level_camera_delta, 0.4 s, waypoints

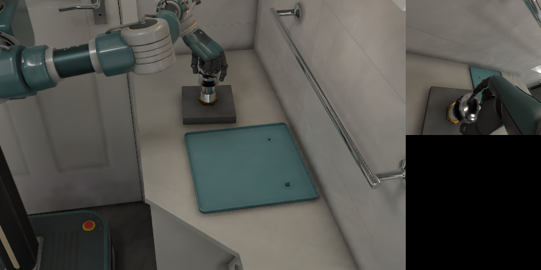R 25 750 1089, 0 100 0, 90 0 -45, 45, tips 15 6 124, 15 87 125, 6 43 71, -10 40 62, -21 40 56. Base. Camera 879, 1 67 74, 100 -1 0

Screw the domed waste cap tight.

R500501499501412500501t500500500i500500500m500500503r500500502l500500502 B500500500
